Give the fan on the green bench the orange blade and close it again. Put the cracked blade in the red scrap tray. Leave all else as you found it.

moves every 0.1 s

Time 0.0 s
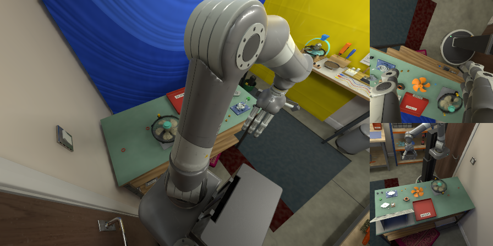C554 R591641356500600500437500423152t500408676i530590678m500590678r470590678e516529309

hold
Ri500503499r500503499
Ri500513494r500513494
Ri500520490r500520490
Ri500527483r500527483
Ri500521485r500521485
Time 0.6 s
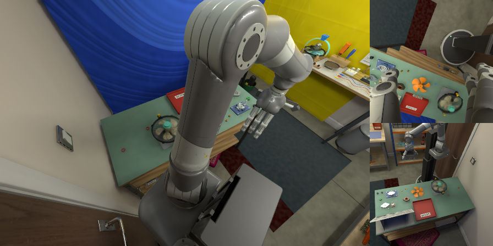C554 R591641356500600500437500423152t500407676i530614665m500590678r470614665e516529309

Ri500514489r500514489
Ri500507494r500507494
hold
hold
B498500503
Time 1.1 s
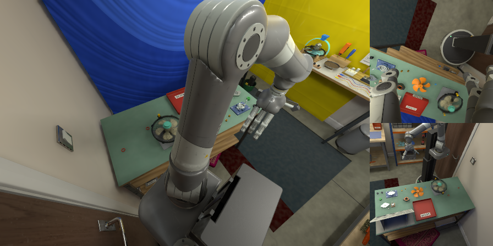C554 R591641356500600500437500423152t500407676i530624657m500590678r470624657e516529309

B495500511
B489500522
R500500500 B484500533
B478499543
R500500500 B474499553
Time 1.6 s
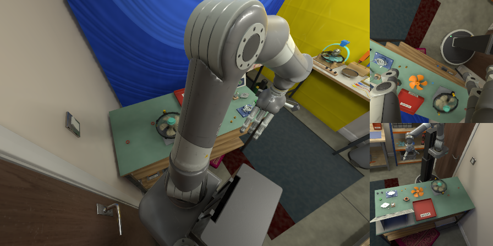C554 R591641356500600500437500423152t500407676i530624657m500590678r470624657e515529310

B470498559
B467498565
B464498570
R500500500 B463497574
B462497578
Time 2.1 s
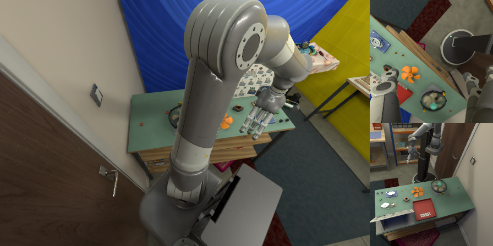C554 R591641357500600500437500423152t500407676i530624657m500590678r470624657e515529310

B461497577
B461497575
B462497574
B465497569
B468498563
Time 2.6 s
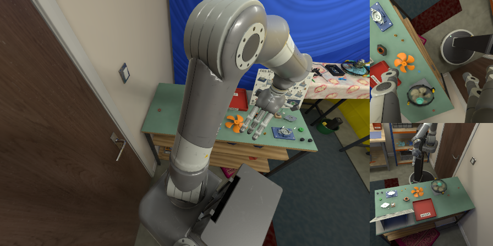C554 R591641357500600500437500423152t500407676i530624657m500590678r470624657e515529310

B471498556
B475498550
B479499541
R500500500 B484499530
B490499520
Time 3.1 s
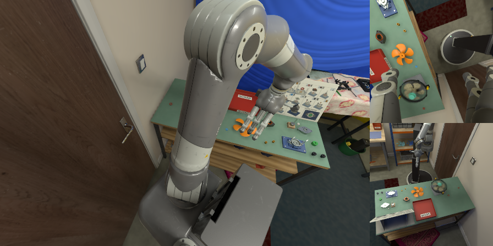C554 R591641357500600500437500423152t500407676i530624657m500590678r470624657e515529310

B495499511
B496499504
R500500500 B490499501
B480499500
B470499498
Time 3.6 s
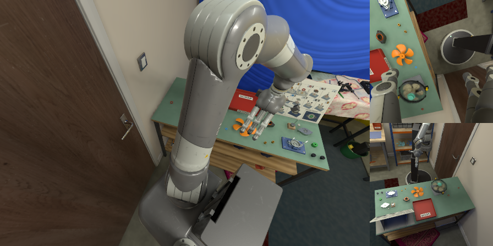C554 R591641356500600500437500423152t500407676i530624657m500590678r470624657e515529310

B461500495
B453500495
B447500496
B441500497
B437500496
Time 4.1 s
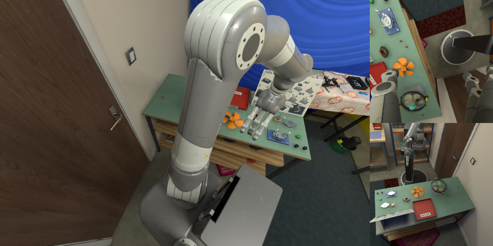C554 R591641356500600500437500423152t500407676i530624657m500590678r470624657e513529311

B434500497
B433501497
B432501497
B433501498
B436501499
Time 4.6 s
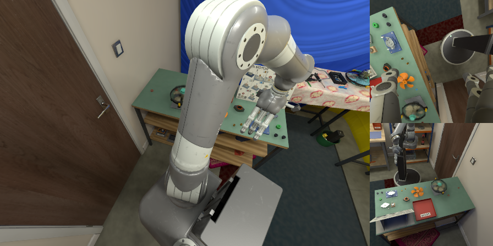C554 R594640355501600500437500422152t500407676i530624657m500590678r470624657e519529309

B440501500
B446501500
B453500501
B462500502
B470500500
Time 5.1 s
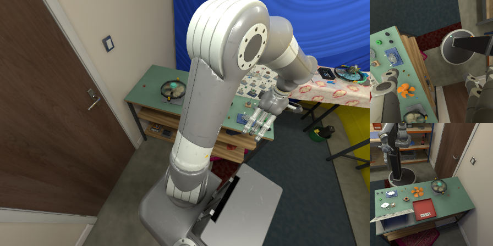C554 R594641354500600500437500423152t500407676i530624657m500590678r470624657e518529308

B477501497
B487501498
B497501500
B504500496
B508500488
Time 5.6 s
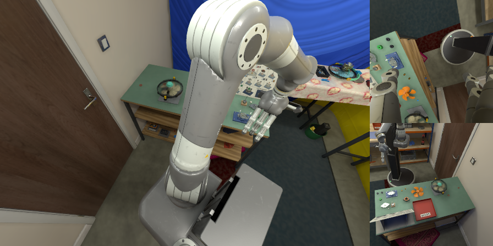C554 R594641354500600500437500423152t500407676i530624657m500590678r470624657e520529306

B511500479
B514500470
R501501499 B517500461
B520500454
R502501499 B523499447
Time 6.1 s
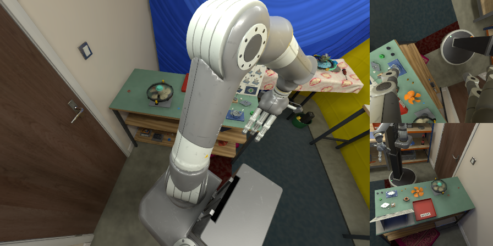C554 R594641354500600500437500423152t500407676i530624657m500590678r470624657e520529306

B526499441
B528499437
B530498431
B532498426
R503502501 B534498424
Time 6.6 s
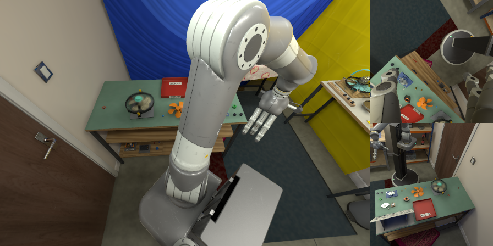C554 R594641354500600500437500423152t500407676i530624657m500590678r470624657e520529307

B535497421
B536497418
B536497419
B536497420
B536497419
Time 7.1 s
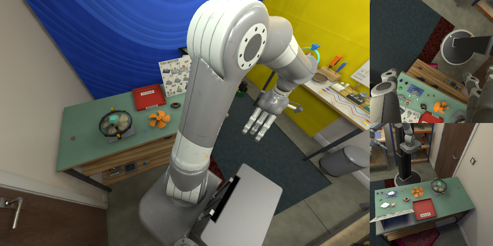C554 R594641354500600500437500423152t500407676i530624657m500590678r470624657e520529307

B536497421
B534497423
R492499504 B533497426
B532497430
B530497436
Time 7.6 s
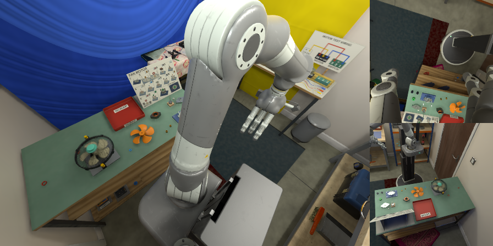C554 R591641356500600500437500423152t500407676i530624657m500590678r470624657e516529308

B527498441
B525498447
R498500501 B522498452
B519498458
B515499466
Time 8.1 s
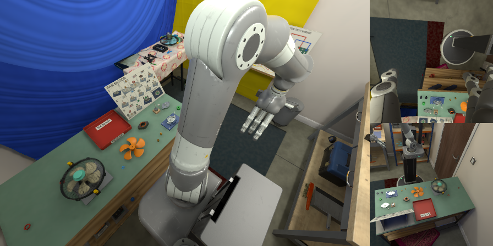C554 R591641356500600500437500423152t500407676i530624657m500590678r470624657e516529308

B512499473
B509499479
B505499486
R500500501
hold
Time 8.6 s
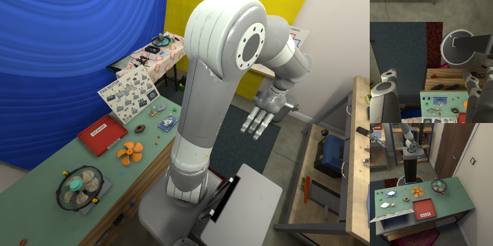C554 R591641356500600500437500423152t500407676i530624657m500590678r470624657e516529309

hold
B500500500
R500504500e500504500
R500510500e500510500
R500515500e500516500
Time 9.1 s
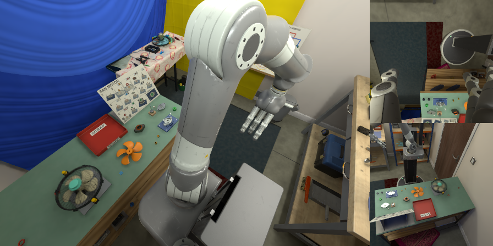C554 R591641356500600500437500423152t500407676i530624657m500590678r470624657e516528309

R500520500e500519500
R500525500e501521502
R500525500e501521502
R500522500e500520501
R500520500e500520500
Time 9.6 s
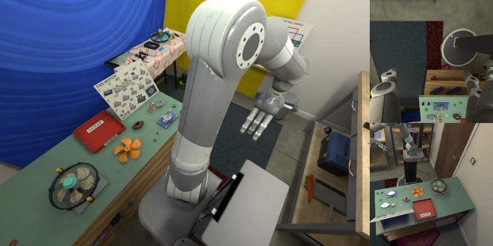C554 R591643356500600500437500423152t500407676i530624657m500590678r470624657e516528310

R500519500e500520500
R500518500e499520499
R500519500e499520499
R500520500e500520499
R500520500e500520499
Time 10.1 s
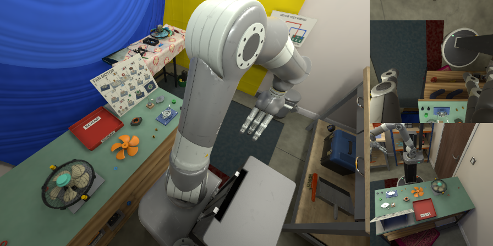C554 R591642356500600500437500423152t500407676i530624657m500590678r470624657e516528310

R500520500e500520500
R500520500e500520500
R500519500e500520500
R500519500e499520500
R500518500e499520499
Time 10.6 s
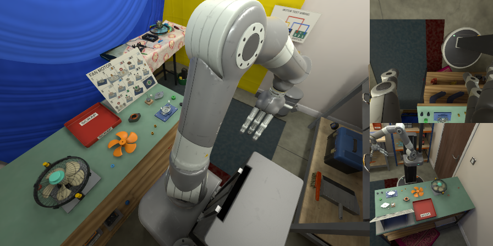C554 R591642356500600500437500423152t500407676i530624657m500590678r470624657e516528310

R499514500e499519497
R500508500e499513497
hold
hold
R500501500
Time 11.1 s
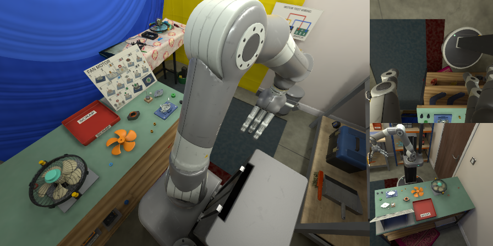C554 R591640356500600500437500423152t500407676i530624657m500590678r470624657e515529309

hold
hold
hold
Re496501505
Re493502510
Re492502511
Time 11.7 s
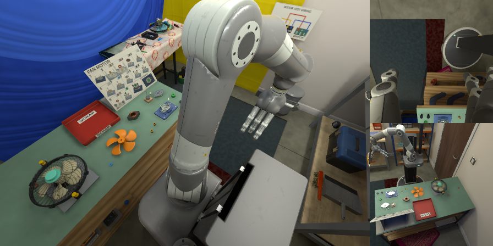C554 R591641356500600500437500423152t500407676i530624657m500590678r470624657e514529311

Re492503511
Re492504512
Re491504513
Re491505514
Re490506515
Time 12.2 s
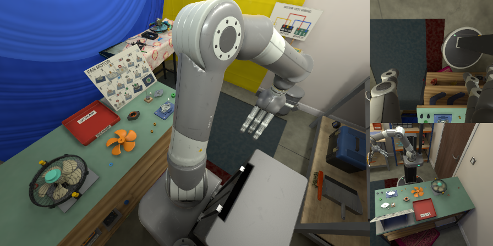C554 R591641356500600500437500423152t500407676i530624657m500590678r470624657e509531318

Re490507516
Re490507517
Re490508518
Re489510519
Re489511520
